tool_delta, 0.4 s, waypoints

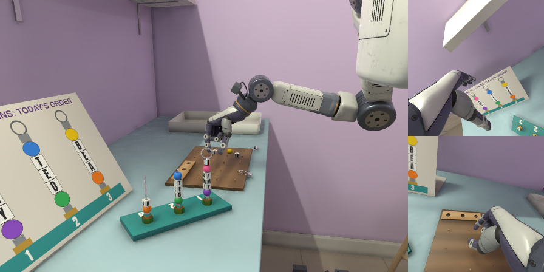R 28 283 904, -20 94 -28, -81 0 59, 13, tips 15 27 124, 15 66 126, 6 43 74, -10 41 66, -21 39 60. L -215 -132 642, 0 100 0, 98 0 -21, 96, tips 15 12 123, 21 -106 124, 4 -106 125, -13 -107 122, -28 -104 102. Camera 364, 0 26 97, 100 2 0

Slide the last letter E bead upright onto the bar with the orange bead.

R380500474482499548501t500500500i500500500m500500500r500500499l500500500 L500500500500500500500
